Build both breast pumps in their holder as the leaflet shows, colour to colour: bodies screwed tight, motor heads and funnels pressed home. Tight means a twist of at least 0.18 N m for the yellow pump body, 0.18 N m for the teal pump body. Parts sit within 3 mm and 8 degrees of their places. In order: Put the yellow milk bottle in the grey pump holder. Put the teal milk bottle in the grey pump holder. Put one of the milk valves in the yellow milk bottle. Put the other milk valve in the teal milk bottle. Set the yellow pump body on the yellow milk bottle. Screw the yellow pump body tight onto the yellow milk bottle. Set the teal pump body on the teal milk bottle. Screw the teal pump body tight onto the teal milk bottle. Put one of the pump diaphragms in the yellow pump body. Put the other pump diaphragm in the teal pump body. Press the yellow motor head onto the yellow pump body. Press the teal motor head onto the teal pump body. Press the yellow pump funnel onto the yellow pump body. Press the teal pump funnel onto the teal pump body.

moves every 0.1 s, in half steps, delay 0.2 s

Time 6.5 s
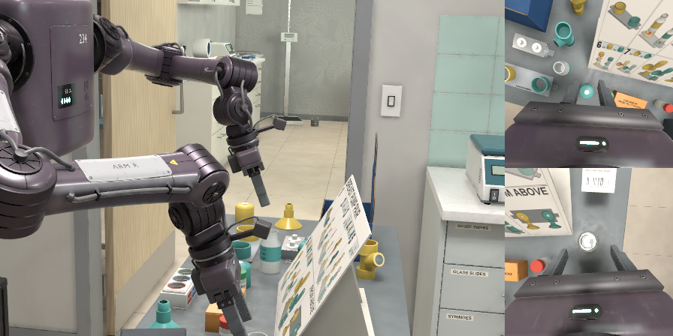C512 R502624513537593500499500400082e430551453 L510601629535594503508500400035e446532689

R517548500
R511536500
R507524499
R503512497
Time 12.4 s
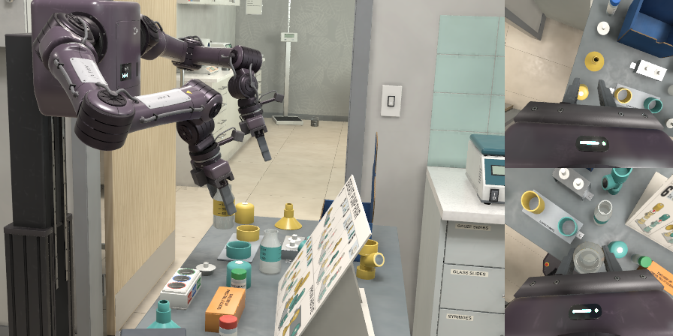C512 R488612652533593519550500414049e434548568 L513601751534594503509500400035e449532806

B493546500
B494542500
B495537501
B495532501
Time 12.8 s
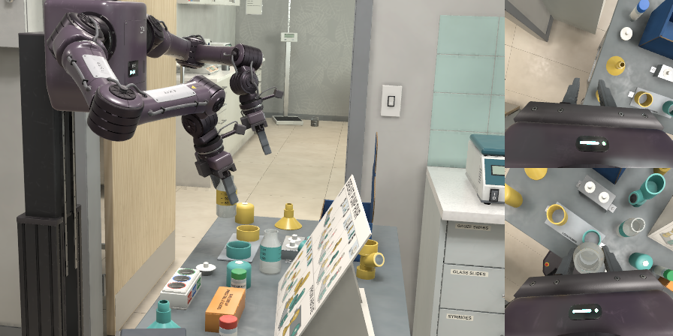C512 R489612674533593519550500414049e434548591 L514601772534594503509500400035e450532829

B496527500
B497522500
B498517500
B498512500
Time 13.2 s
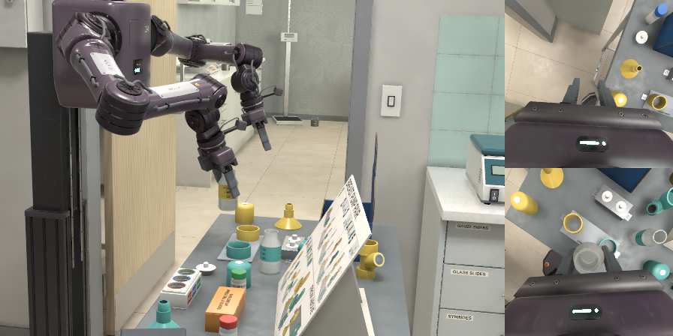C512 R489612688533593519551500414049e435548606 L514601787534594503509500400035e450533844

B499507500
hold
hold
hold
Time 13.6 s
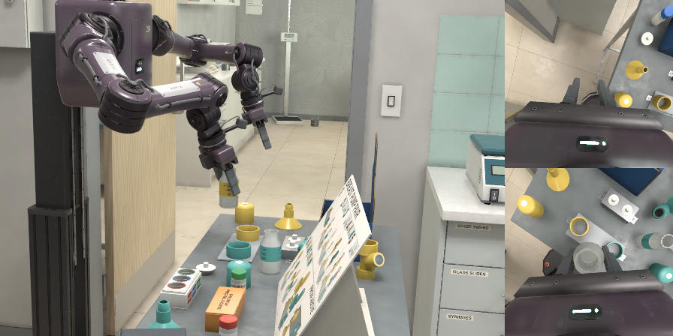C512 R489612692532593519551500414049e435548611 L514601791534594503509500400035e451533850

hold
hold
hold
hold
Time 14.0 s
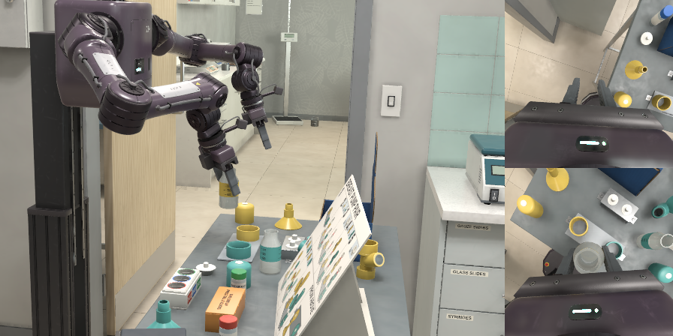C512 R489612692533593519551500414049e435548611 L514601790534594503509500400035e450532850

hold
hold
R511514497
R524530496500502500500
R535542496
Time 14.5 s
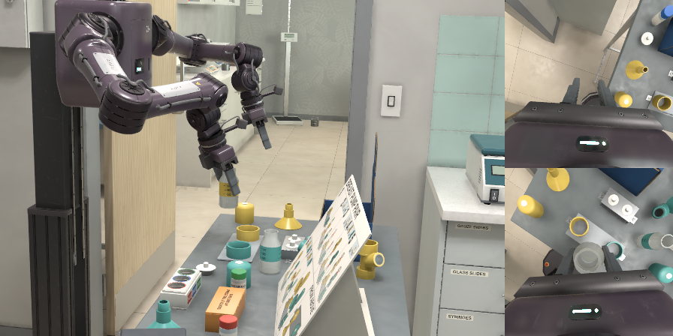C512 R489612692533593519551500414049e435548612 L514601791534594503509500400035e450532850

R541548496
R534540498501502499500
R520524497
R507510499
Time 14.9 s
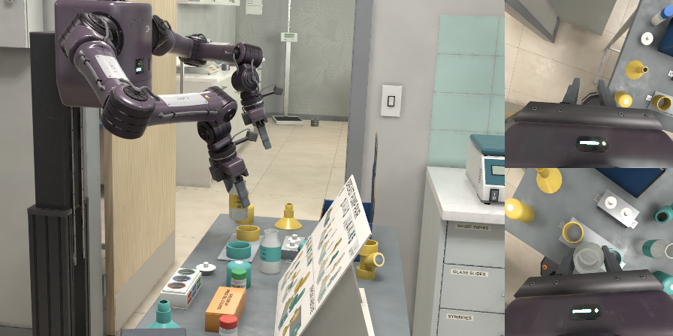C512 R497621691532593518550500413049e437551614 L514601791534594503509500400035e450532850

R499502499500500500500
hold
R499498499
hold
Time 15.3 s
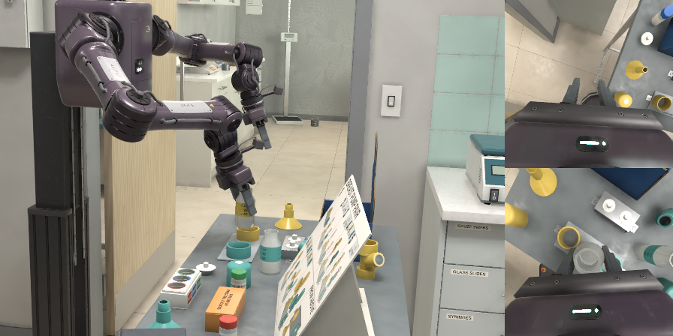C512 R500624691533593519549500413049e437552615 L514601791535594503509500400035e450532850

hold
hold
R498502516
R501506535
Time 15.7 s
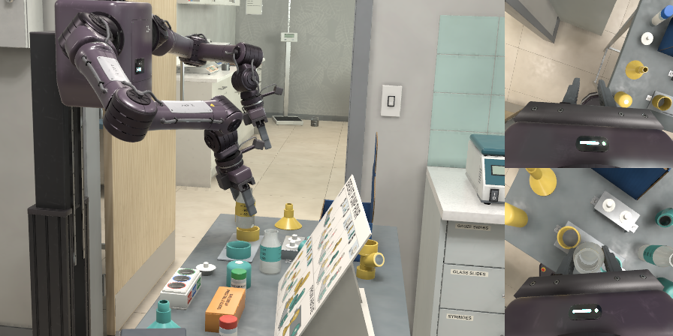C512 R500624691533593518549500413049e437552615 L514601791534594503509500400035e450532850

R504510550
R506512555
R505512551
R502508542
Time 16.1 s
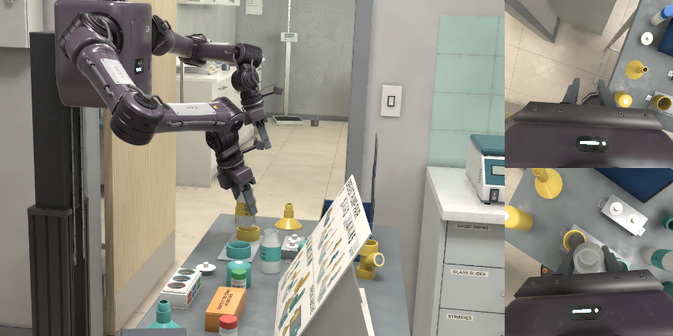C512 R501626698532593519549500413049e441555620 L514601791534594503509500400035e450532850

R500504528
R498502513
R497508503
R497516500
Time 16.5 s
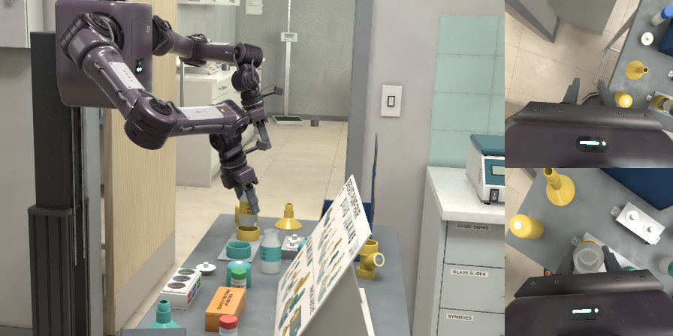C512 R502628708533593518549500413049e446558627 L514601791534594503509500400035e450532850

R499522499
R499524499
R499524499
R496524499
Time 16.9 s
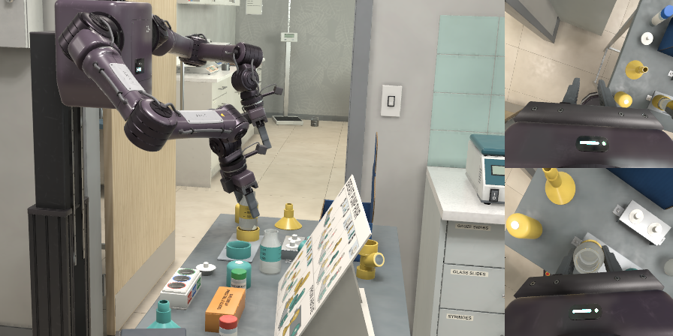C512 R502632708532593518549500413049e446559628 L514601791534594503509500400035e450532850

R496518499
R499512499
R499506499
hold
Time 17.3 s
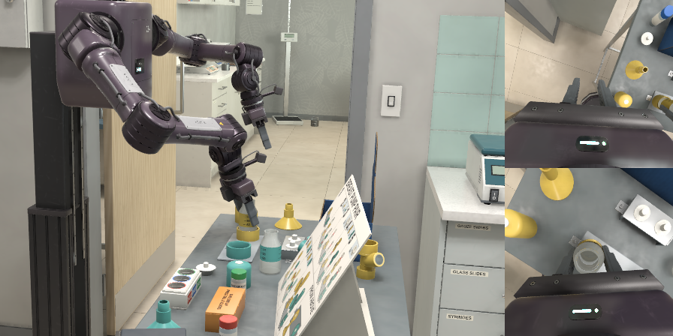C512 R502637708533593518549500413049e445561628 L514601791534594503509500400035e450532850

hold
R499498499500500500533
hold
hold
hold
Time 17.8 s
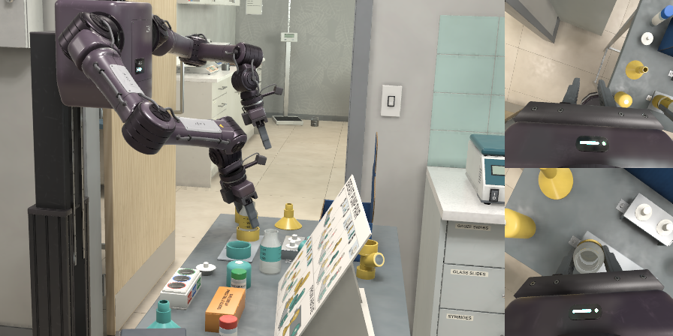C512 R502638708532593518549500413049e445561628 L514601791534594503509500400035e450532850

hold
hold
R496496499 L497498494
R490480496 L500504480499506499500
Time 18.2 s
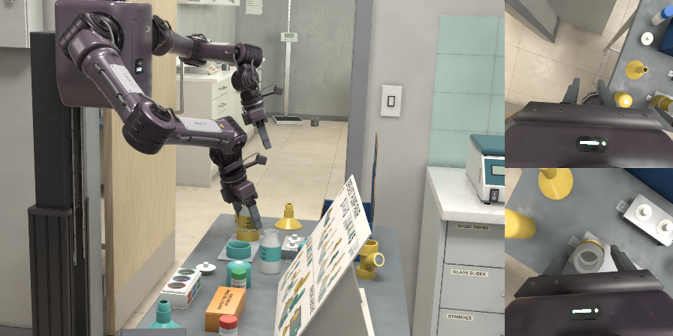C512 R503638709532593518549500413082e445561628 L514601791534594503509500400035e450532850

R485458490 L503510460500512497500e526514483
R476434484500502500500 L506518432499520496500e541516474
R473418479500506500500 L512522410497526494500e548532461
R485416464500520500500 L512524401497528494500e547546454
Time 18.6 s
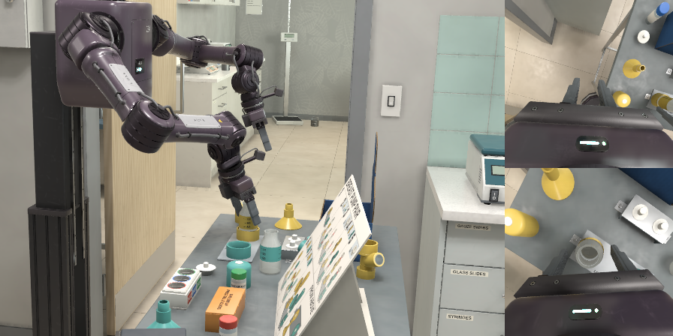C512 R501633708533593518549500413082e444560627 L515603787535594501505500400035e453534848

R501426446500536503500e520450480 L512526398497530494500e544548451
R514454422499548504500e520430469 L511528400497530494500e542544448
R525478400499554504500e505430459 L512526398499530493500
R528492391500554503500e489448463 L512526398499530493500
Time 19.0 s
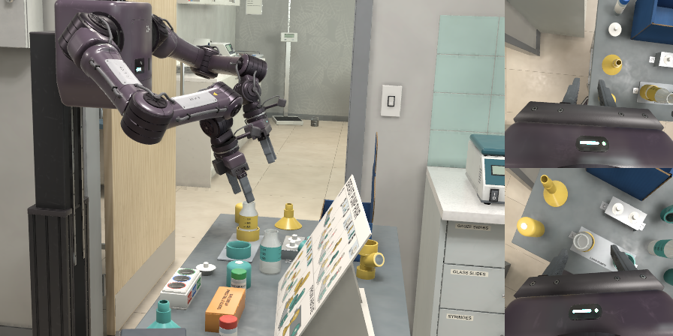C512 R498616700535593514535501407082e446552622 L518608766538592492483498401035e463542839

R528498389500552503500e485454467 L510524398497528494500
R527502390500552503500e483466474 L510524398497528494500
R527506396500552503500 L511524400496530493500
R521516407500550503500 L511526403496530493500
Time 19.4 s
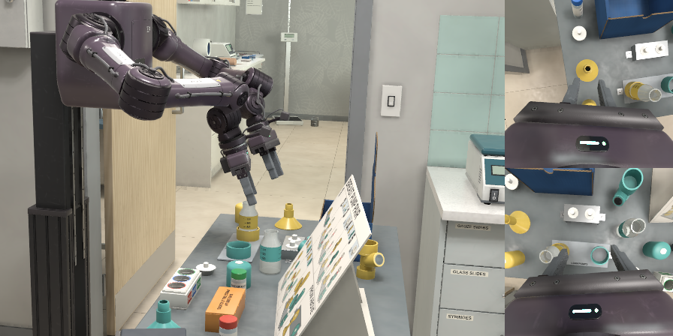C512 R504613677535594499495501400082e444539613 L521615743539590482461498408035e471551827

R516524425499546501500 L511526403497530494500
R509528455499534501500 L511526403497530494500
R503526480499520501500 L511524405497528494500
R499514496499510501500 L509522415496526496500
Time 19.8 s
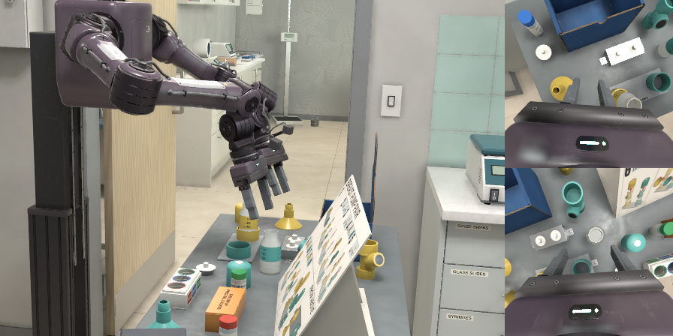C512 R510617656530594487458501409082e441538611 L524621720537588471441499419035e477557814

L505518428496522496500
L503512449496516496500
R497498503 L502506470497510497500
L500502489
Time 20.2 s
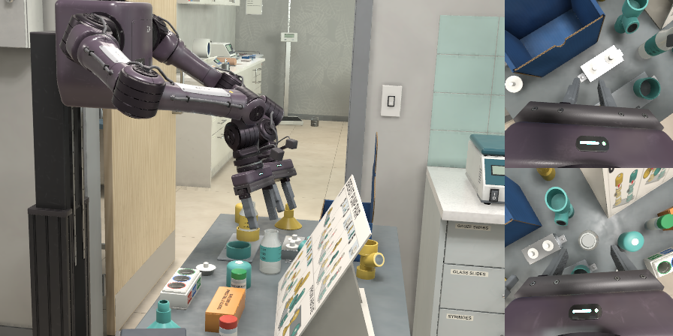C512 R510621653528595483449500414082e442539612 L527627701534587463426500433035e481559800

L499500499500502500500
hold
hold
hold
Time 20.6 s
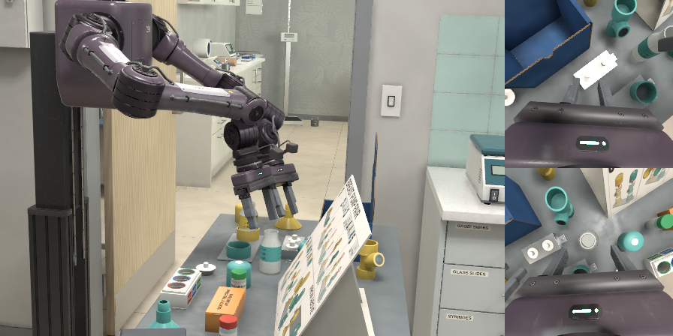C512 R510621653528595483449500414082e442539612 L527628696533586460423500436035e482559797

hold
hold
R497498506
L497500503
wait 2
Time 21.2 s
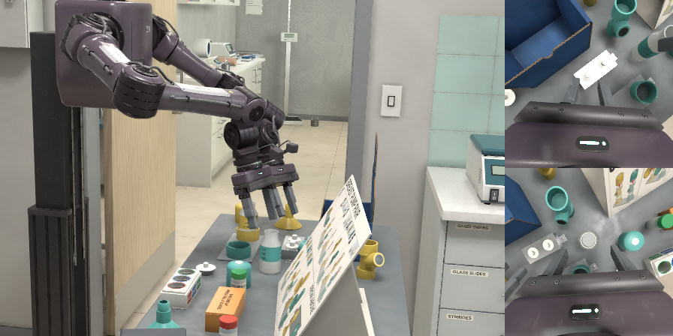C512 R510621654528595483449500414082e442539612 L527628696533586460423500437035e482559797

hold
R501512499
R507530496
R514546492
R517556489500500497500
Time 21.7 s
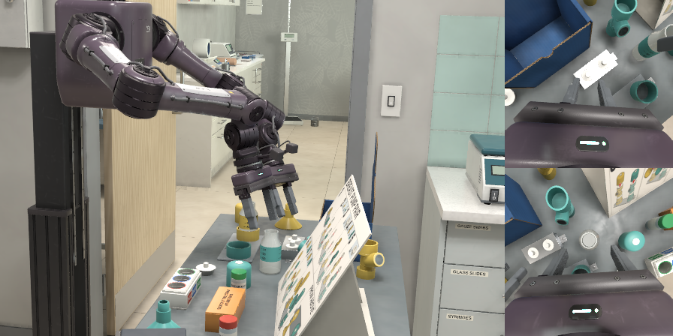C512 R511622654528595483449500414082e442540612 L527628697533586460423500437035e482559797

R516556490
R513546493
R507534496
R506522497
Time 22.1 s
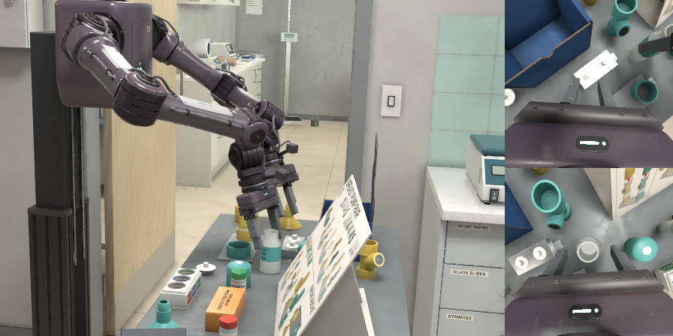C512 R514634651528594483449500414082e442544614 L527628696533586460423500437035e482559797

R501510499
hold
hold
hold
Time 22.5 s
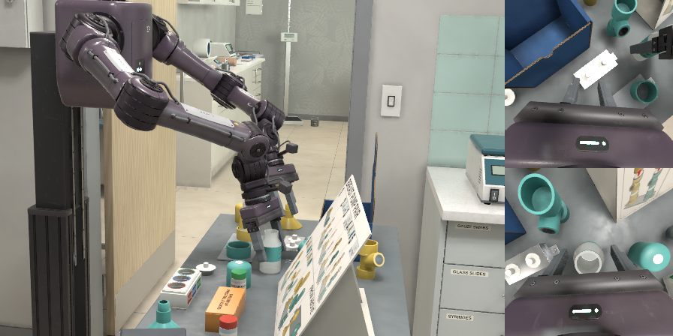C512 R516640650528594483449500414082e443546616 L527628696533586460423500437035e482559797

hold
R499498501500500500462
hold
hold
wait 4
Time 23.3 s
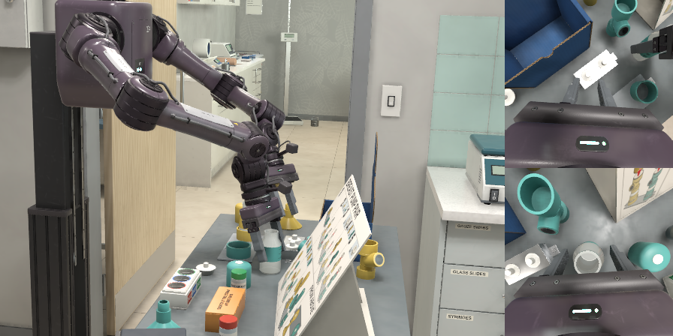C512 R516640650528594484449500414072e443546615 L527628696533586460423500437035e482559797

hold
R497488503
R497468503
R487452510500494500500
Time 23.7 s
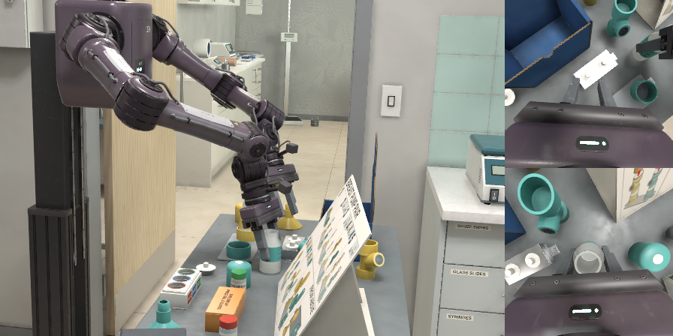C512 R516640650528594484449500414049e443546615 L527628696533586460423500437035e482559797

R471446525500484500500
R454454539500474500500
R443472547500468500500
R440484553500464500500
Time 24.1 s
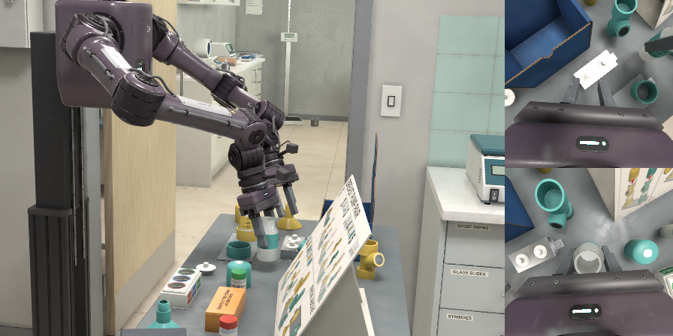C512 R513631653530594485454501411049e441543613 L527628696532586460423500437035e482559797

R440486553500464500500
R443486550500466500500 L500498503
R449488545499470501500e496494496
R459492535499476501500e500492497
